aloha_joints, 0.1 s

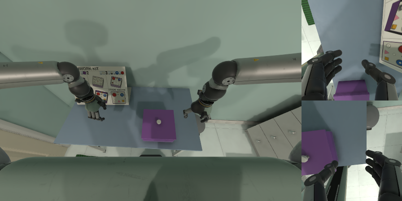R joints 113 51 -123 135 -71 -1 -96, 375 -243 971, -1 -2 -100, -7 -100 3, 70, tips 0 -44 145, 23 43 146, 0 43 147, -23 43 146. L joints 109 58 -126 123 -68 -2 -41, 417 300 938, 0 -1 -100, 98 -21 0, 49, tips 0 34 145, 23 -33 146, 0 -33 147, -23 -33 147. Torso joints 791. Base. Head 0 56. Camera 126 0 1505, 56 0 -83, 0 -100 0
[1.907, 1.021, -2.204, 2.152, -1.182, -0.034, -0.717, 0.39, 0.000, 0.034, 0.145, 0.023, -0.033, 0.146, 0.000, -0.033, 0.147, -0.023, -0.033, 0.147, 1.969, 0.889, -2.153, 2.357, -1.234, -0.009, -1.677, 0.55, 0.000, -0.044, 0.145, 0.023, 0.043, 0.146, 0.000, 0.043, 0.147, -0.023, 0.043, 0.146, 0.791, 0.000, 0.000, 0.000, 0.000, 0.977]

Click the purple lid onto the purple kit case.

done
